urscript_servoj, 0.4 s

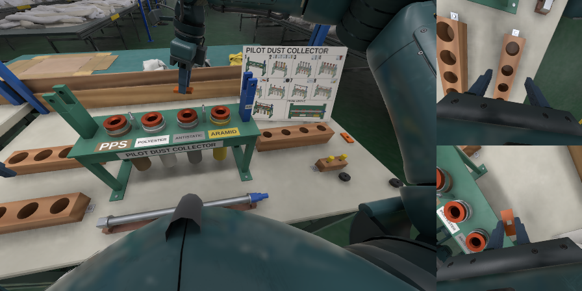R joints 116 12 -104 70 -58 77 -17, 527 17 249, 7 25 -97, 95 -30 -1, 23. L joints 119 95 -103 120 -84 105 -64, 316 430 164, 1 0 -100, -100 0 -1, 70. Torso joints 264. Base. Head -10 48. Camera 107 -13 450, 66 -11 -75, -17 -99 0
servoj([2.0305, 0.2022, -1.8111, 1.2193, -1.0180, 1.3513, -0.2991]) # right
rq_move(202) # right
servoj([2.0835, 1.6573, -1.8015, 2.0940, -1.4693, 1.8272, -1.1184]) # left
rq_move(93) # left
set_torso([0.264])
set_base([0.000, 0.000, 0.0000])
set_head([-0.1669, 0.8421])

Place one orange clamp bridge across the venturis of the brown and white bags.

servoj([2.0964, 0.0525, -1.7201, 1.1806, -0.9364, 1.4157, -0.3748]) # right
rq_move(213) # right
servoj([2.0829, 1.6587, -1.8023, 2.0942, -1.4702, 1.8257, -1.1196]) # left
set_base([0.000, 0.000, 0.0001])
